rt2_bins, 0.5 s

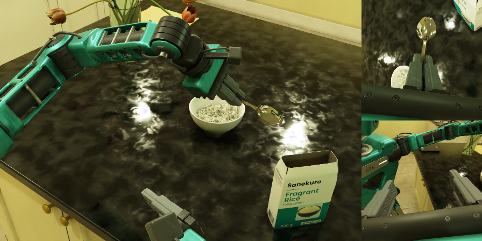R 339 -60 306, -48 85 -24, 80 53 28, 94. L 580 308 231, 65 12 -75, -53 -63 -56, 7. Camera 362 -390 716, 12 79 -60, 99 -15 0

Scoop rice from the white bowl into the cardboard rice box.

0 128 128 128 128 128 128 0 99 202 107 89 156 143 255
